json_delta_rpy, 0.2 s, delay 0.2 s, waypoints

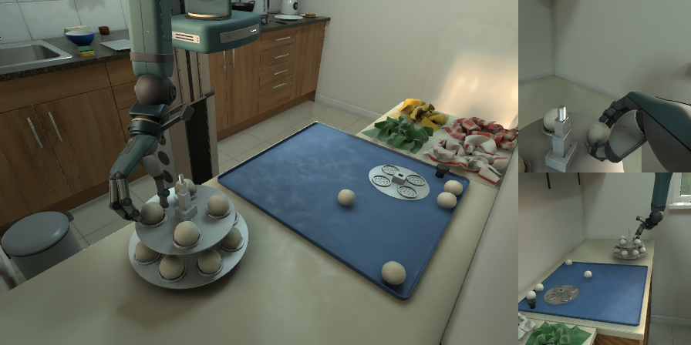R 328 -525 114, 49 -14 -86, -13 -99 9, 38, tips 15 19 124, 21 73 125, 4 73 125. Base. Camera 701 -770 494, -40 70 -59, 85 52 3

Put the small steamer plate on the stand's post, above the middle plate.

{"arm": {"position": {"x": 0.0, "y": 0.5, "z": 3.9}, "grip": 0.51, "thumb": {"thumb_x": -0.1, "thumb_y": -3.2, "thumb_z": 0.0}, "index": {"index_x": 0.0, "index_y": 5.7, "index_z": 0.0}, "middle": {"middle_x": 0.0, "middle_y": 6.1, "middle_z": 0.0}}}
